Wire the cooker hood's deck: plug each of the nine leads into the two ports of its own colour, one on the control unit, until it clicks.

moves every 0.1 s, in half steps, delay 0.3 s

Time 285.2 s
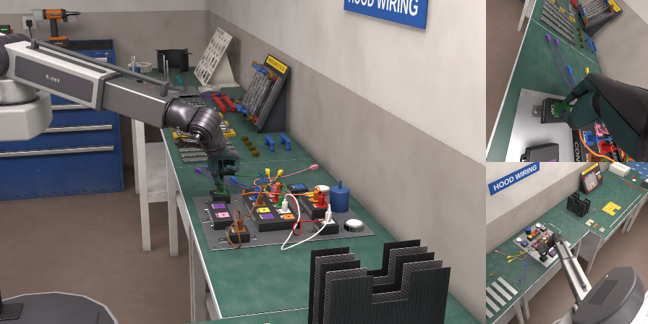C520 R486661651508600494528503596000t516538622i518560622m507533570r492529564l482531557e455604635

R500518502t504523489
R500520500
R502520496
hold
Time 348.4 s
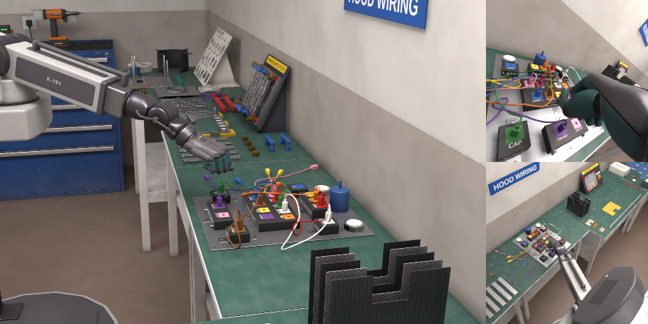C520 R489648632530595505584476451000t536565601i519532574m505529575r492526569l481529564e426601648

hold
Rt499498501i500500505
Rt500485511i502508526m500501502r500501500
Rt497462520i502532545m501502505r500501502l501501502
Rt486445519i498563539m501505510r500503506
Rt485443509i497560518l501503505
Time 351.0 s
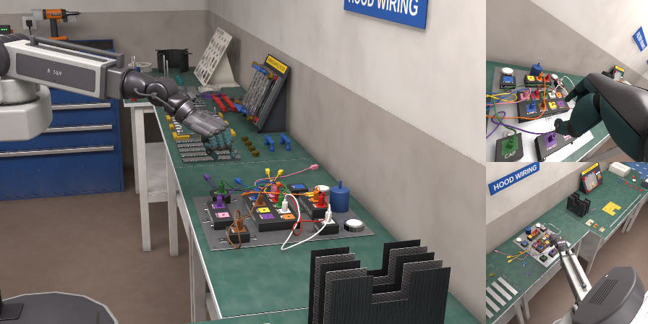C520 R489631632530595505584476451020t515520622i516573623m506536587r491531578l482532570e426588648

R502500500i500499500m499500500r500501500 B533499499
Rt500501500 B518500500
hold
Ri500502500
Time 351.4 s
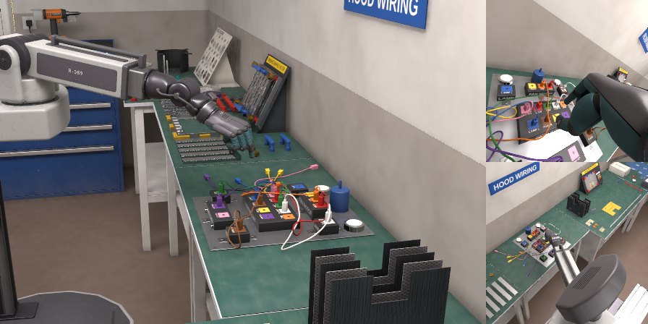C520 R505632634529595505584477451011t515525622i515565623m506536586r491531578l482532570e439588650

Rm501500500
hold
hold
hold
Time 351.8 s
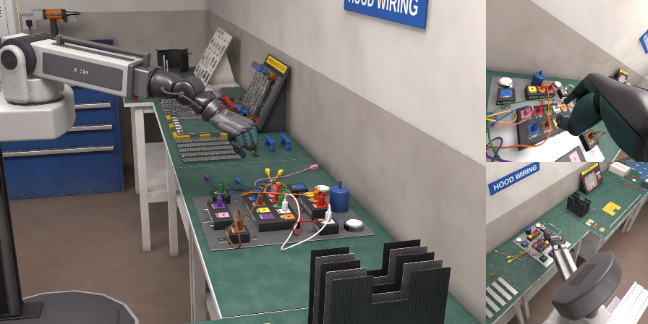C520 R506631635530595505584476451012t515526622i515569623m506536587r491532578l482532570e443588651

hold
R503492516504494500500
R505486534508488500500
R510500558516478499500
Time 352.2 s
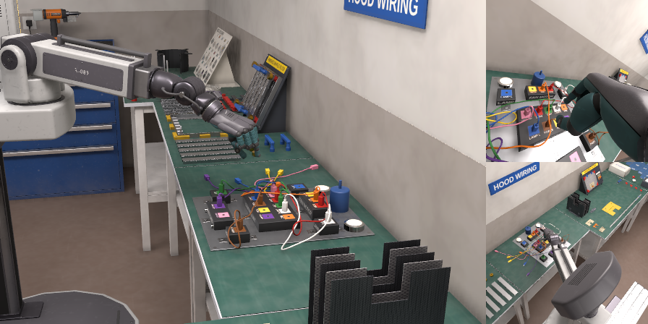C520 R506632635530595505584476451012t515526622i515569623m507536587r491532578l482532570e443588651

R513520580522468501500
R516532591524464501500
R516538597524464503500
R516540597524464505500
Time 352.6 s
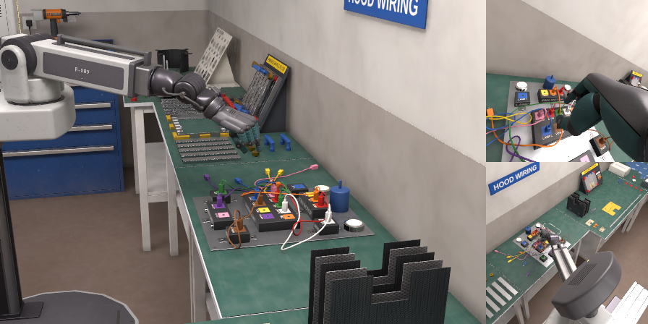C520 R507631644529594516589480460012t515526622i515569623m507536587r491532578l482532570e443586652

R518544597524464505500
R518544597524466507500
R518548597522466507500
R520550597522466509500
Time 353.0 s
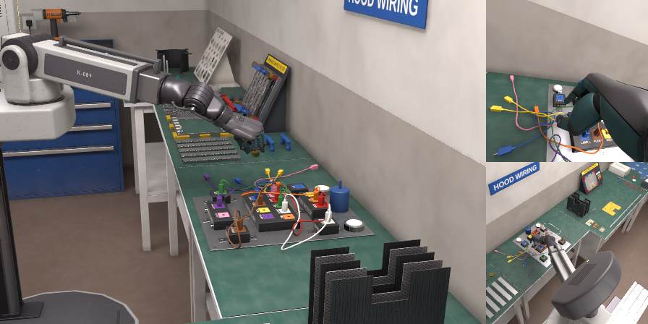C520 R510640668517590541598488484012t515526622i515569623m507536587r491532578l482532570e450595656

R520552593522466511500
R519548581520470511500
R519546567516474509500
R516542549510480508500
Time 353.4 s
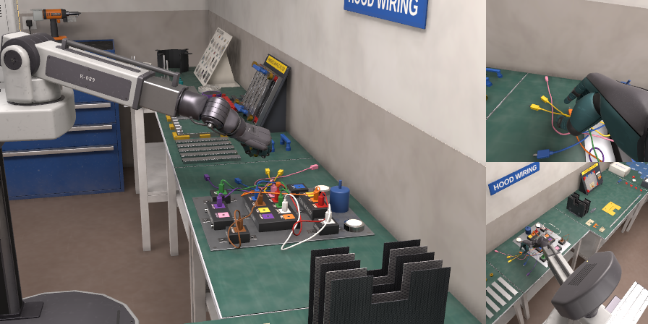C520 R513650690499583556600496507012t515526622i515569623m507536587r491532578l482532570e462605661

R513538533506488506500
R511532520
R508526512502498500500
R504514506
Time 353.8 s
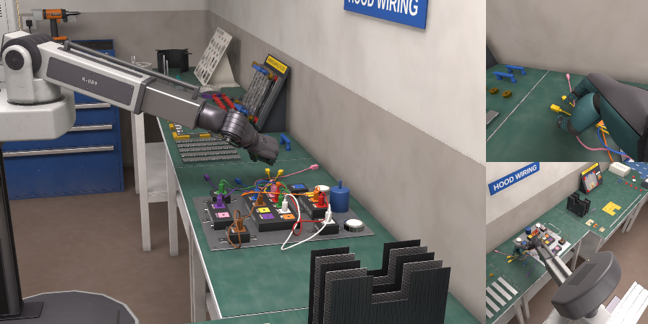C520 R516659701486577562598500522012t515526622i515569623m507536587r491532578l482532570e473615665

hold
hold
hold
hold
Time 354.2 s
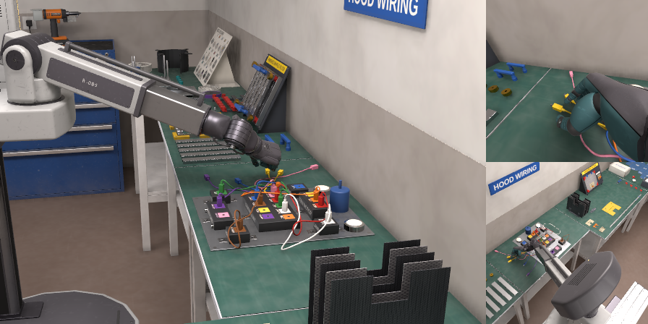C520 R517662703486577563597500523012t515526622i515569623m507536587r491532578l482532570e474618666

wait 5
R502500498
hold
hold
hold
R507512518500510500500t500502500i500498500
R511526532500518500500
R511530530500518500500
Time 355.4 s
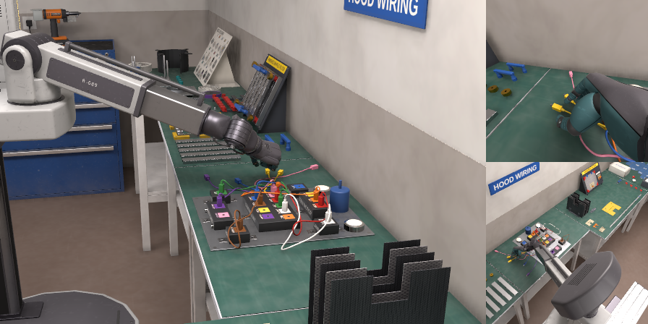C520 R517662703486577563597500523012t515526622i515569623m507536587r491532578l482532570e474618666

R509528520500512500500
R506522510
R504518502
R504516500
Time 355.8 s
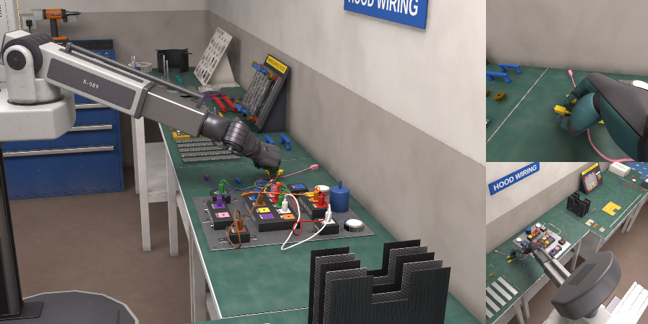C520 R519667708492577564599500512009t515528622i515567623m507536587r491532578l482532570e472622673

R502512500
R502506500
hold
Rt498500500
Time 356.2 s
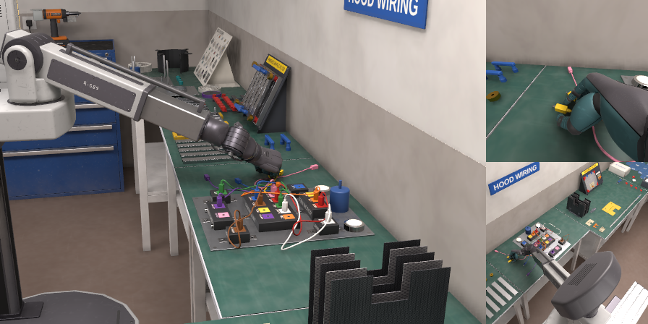C520 R520671709493577564599500511009t516528622i515567623m507536587r491532578l482532570e473625673

hold
R502502502t498501500i500497500
R504500502t498504500i501494499
hold
R504500500t499505500
Rt499505500i500502500
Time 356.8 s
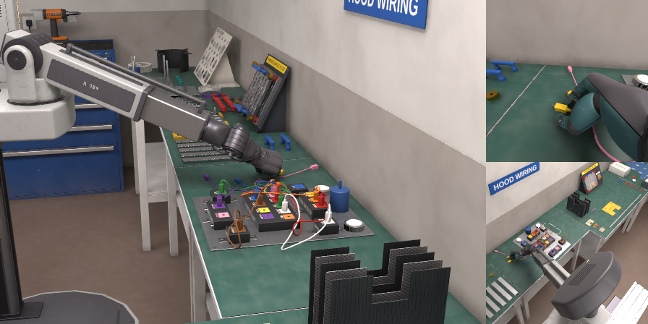C520 R520671709493577564599500511008t516528622i515566623m507536587r491532578l482532570e473625673

R502500500t499505500
Rt499505500i499503501
Rt499505500i499503501
Rt499505500i499501501
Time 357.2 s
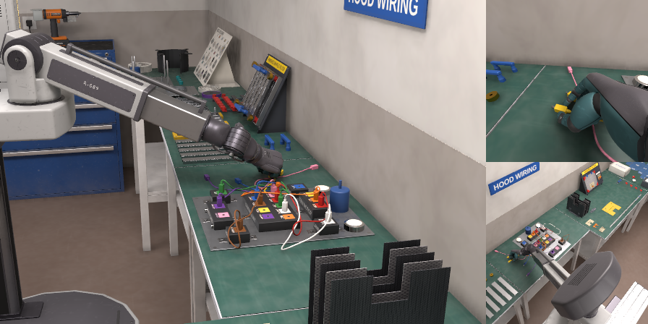C520 R520671709493577564599500511001t516534622i516563622m507536587r491532578l482532570e473625673

Rt499505500i500497500
Rt499505499i501495499
Rt499502499i500499500
Rt500508496i501494499m500499499r500499498
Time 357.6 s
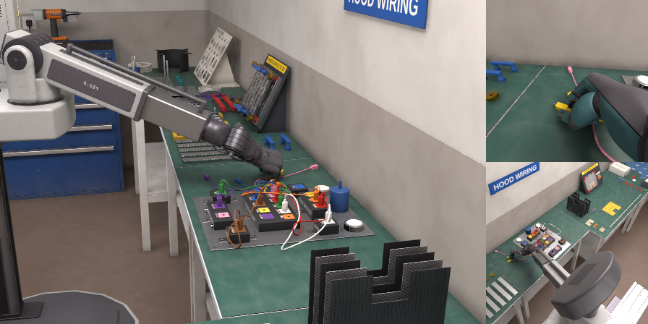C520 R520671709493577564599500511000t516538623i515565623m507536587r491532578l482532570e473625673

Rt501514494i502488498m500498496r500499496l501500497
Rt500510496i501491498l502499496
R502496500m500498496r500499496
R500482500t500512495i501490498m500498496r500499496l502500496
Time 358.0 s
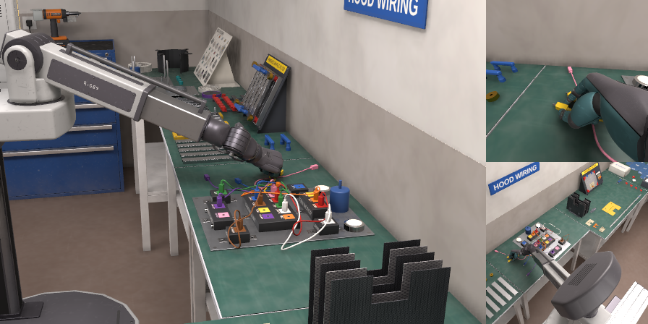C520 R520671709493577564599500511000t516540622i516564622m507536587r491532578l482532570e473625673

R500464498t501513495m500498496r500499496l501499496
R500444498m500498496r500499496l501499496
R500428496m500498496r500499496l501499496
R498416492m500499496r500499496
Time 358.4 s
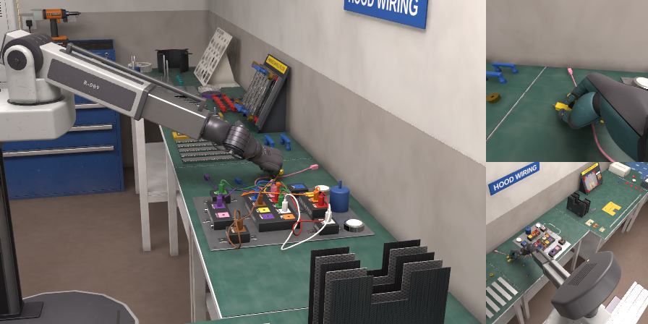C520 R520667709493577564599500511000t515539622i516563622m506535583r491530573l483531564e473622673

R500408488498498500500t502516494i502487497m500499496r500499496l501500498
R497404484492492500500t502518492i502484496m501499496r500499496l500501498
R497404480486484499500t503521490i503482494m501499496r500500496
R497408476484480497500t503523489i503479494m500499496r500500496l500501499
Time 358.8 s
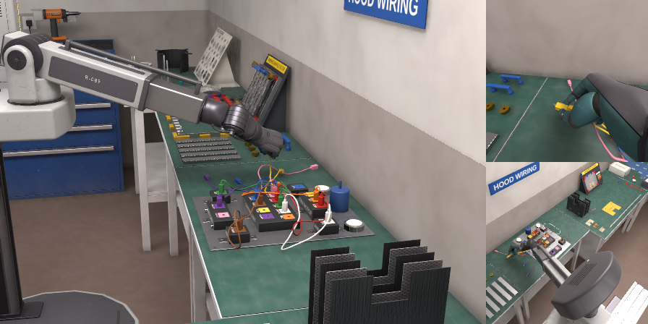C520 R520650708493577563599500512000t516540622i516562622m506534580r492529569l484530559e472606672

R495408474482478495500t503525487i504476492m500499496l500501499
R493410468478476495500t504525487i505474491m500499496r500500497
R493412462476474493500m500499496
R490416456474470491500m500499496
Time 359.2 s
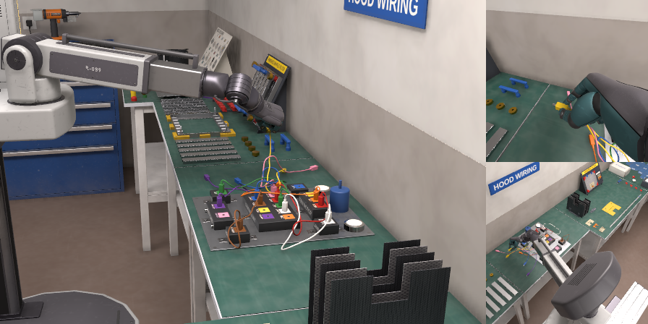C520 R519632703488583554597500523000t516540622i516562622m507533576r492529566l483531557e473591670

R488422450472468489500
R486430445471466485500
R486440441471464483500
R485450437471464481500
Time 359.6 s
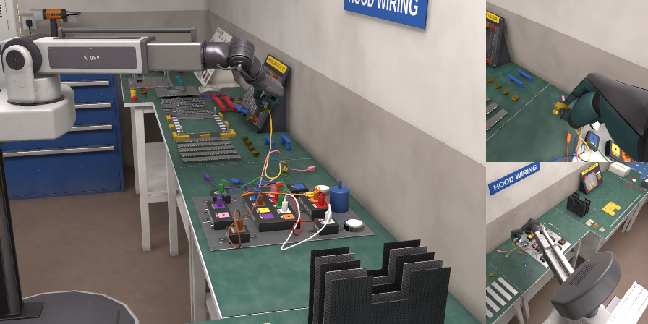C520 R516613694485593534591500542000t516540622i516562622m507532572r492529564l483531556e475571666

R487460436471464479500
R487470434473462477500
R489480434475462475500
R491490432477464475500t503522489i504478493m500500498r500500498
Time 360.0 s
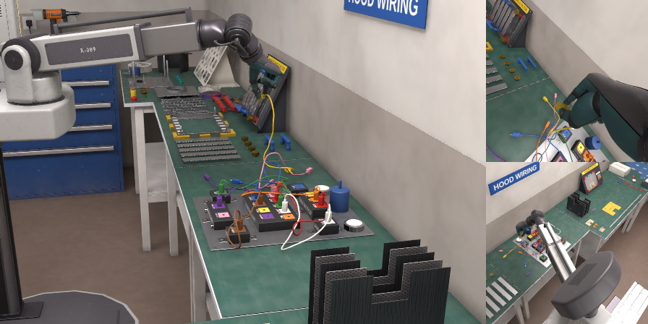C520 R513601680492599510577499564000t516540622i516562622m507532571r492529564l483531556e474557660

R493498432479464473500t501514494i502486497
R493508432481464471500t501511496i501490498
R495518432483464469500
R497528432485466469500t502512495
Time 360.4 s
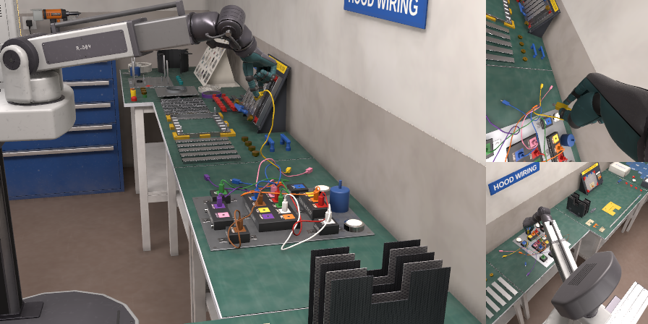C520 R512597663514599491553500585000t516540622i516562622m507532570r492529564l483531556e469552649

R497538430487464468500
R499548432489464468500
R501558432491464466500
R501570434493466466500
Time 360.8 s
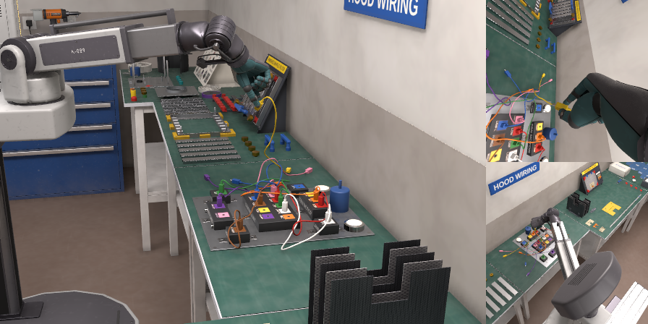C520 R511603648540591488529500596000t516540622i516562622m507532570r492529564l483531556e463559636

R502576438497468468500
R502582446499470472500
R502588452499474474500
R502590458499478478500
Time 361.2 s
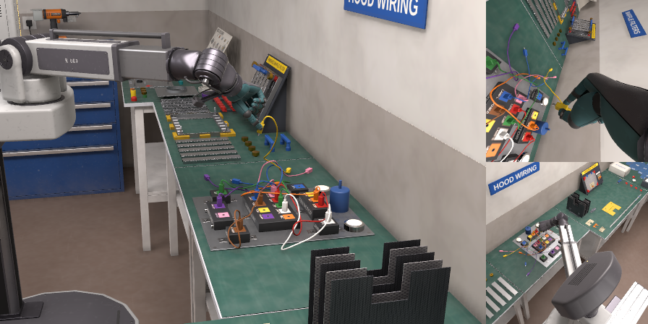C520 R512614636561579496507500600000t516540622i516562622m507532570r492529564l483531556e461570624

R502588462499482484500
R503584468500490492500
R503578474t502515494i502487497
R501564480500500500500t502518492i502484496
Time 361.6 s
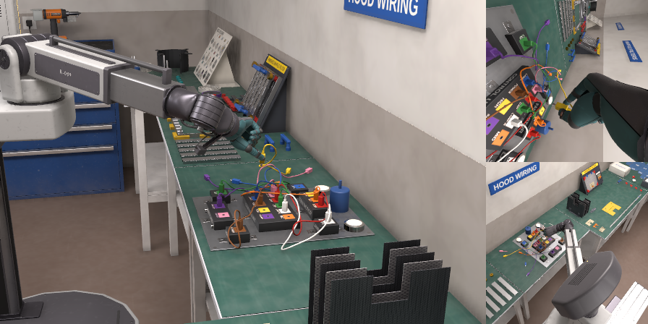C520 R513635625575566510487500599000t516540622i516562622m507532570r492529564l483531556e461595607

R501550486t503520491i503482495
R502538490t502518492i502484496
R502528492t501512495i501490498
R502516496
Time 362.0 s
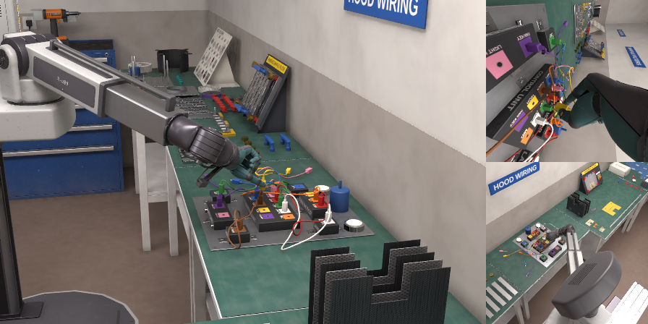C520 R513648621576564511485500599000t516540622i516562622m507532569r492529564l483531556e462606603

hold
Rt502513495
hold
hold
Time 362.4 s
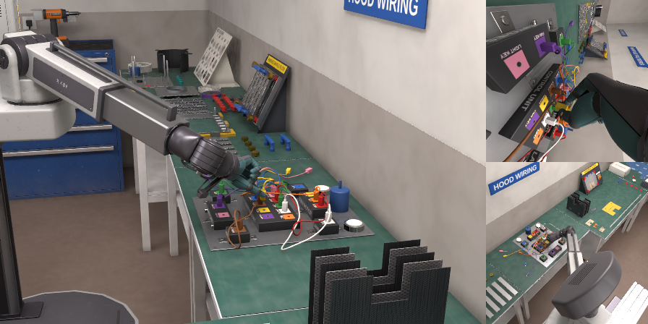C520 R513653619575565511485500599000t516539622i516562622m507532569r492529564l483531556e462611601

Rt501511496i501492499
Rt501510496i501493498
Ri501494499
Rt501509497m500500501
Rl501500501
Ri500494499r500501499l501500502
R500502500i500495499m500500501r500501500
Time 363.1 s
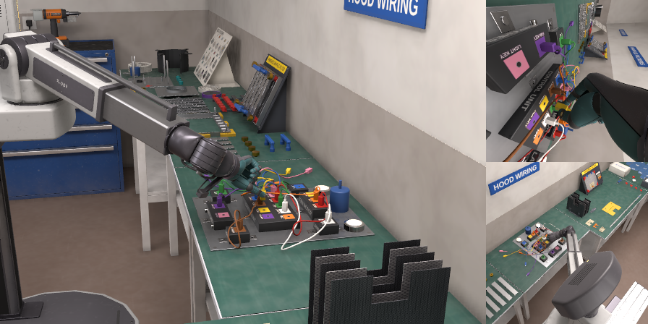C520 R513653619575565511485500599000t516539622i516562622m507532569r492529564l483531556e462611601

R504512500496500500500
R506522498492500502500t501508497m500500502l501500502
R506522500
R504516502498500500500
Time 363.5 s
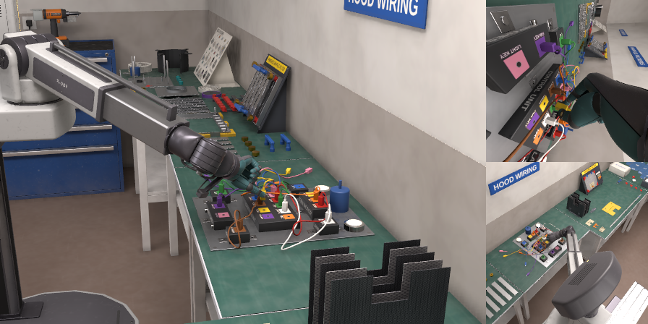C520 R513653619575565511485500599000t516539622i516563622m507532570r492529564l483531557e462611601

R502510504
R504508506t500509497i501493499
R504506508
R504506506
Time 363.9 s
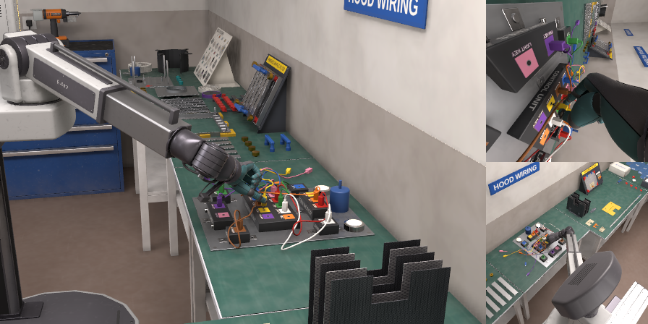C520 R514658619575565509485503599000t516539622i516563622m507532572r492529565l483531557e463614602

R502506504
R502504500
R500504498t501511496i501491498
R498504496t502513495i502489497m500500499l500500501
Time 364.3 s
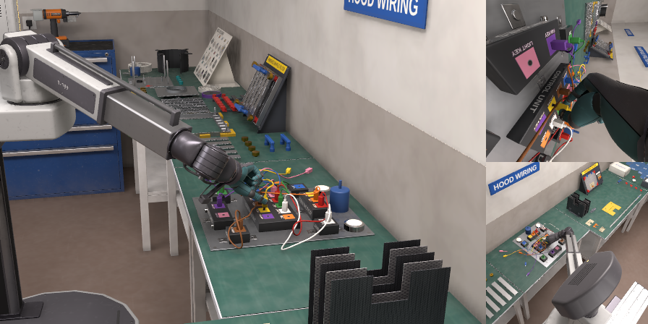C520 R514659620575565509485503599000t515539622i516563622m507532572r492529565l483531557e464615602

R498506498t502514495i502487497r499500498
Rt502515494i502485497m500500498l501500500
Rt503516493i503483496l501500500
R502504502t504517492i503483495
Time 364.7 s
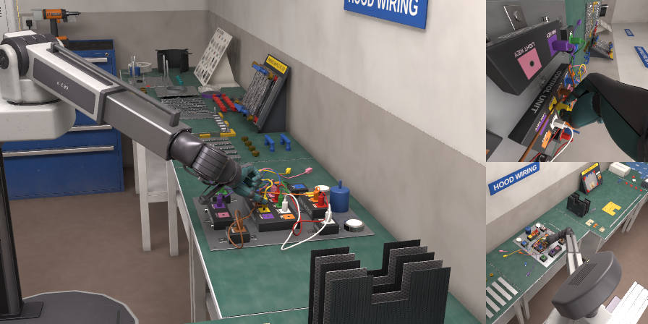C520 R514659620575565509485503599000t514540622i516563622m507532572r492529565l483531557e463615602

hold
Rr500500498
hold
hold
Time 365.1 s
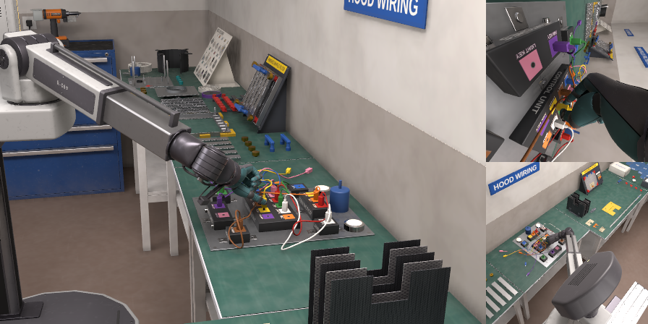C520 R514660620575565509485503599000t514541622i516563622m507533571r492529565l483531557e463616602

R506502500497500516500t503516494i502483496
R510500500495500532500
R510498500496500538500
R508498498496500538500
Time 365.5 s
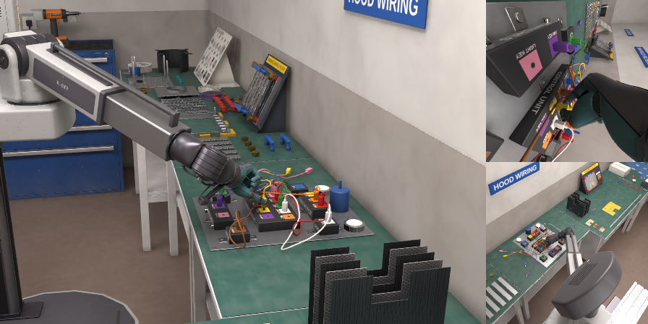C520 R514660620572569509485504599000t514541621i516564622m507533571r492529564l483531557e465614602

R506500498494500540500t503516493i502485496
R506500498494500540500t504516493
R506500498494502540500i502486496
R508498502496502540500
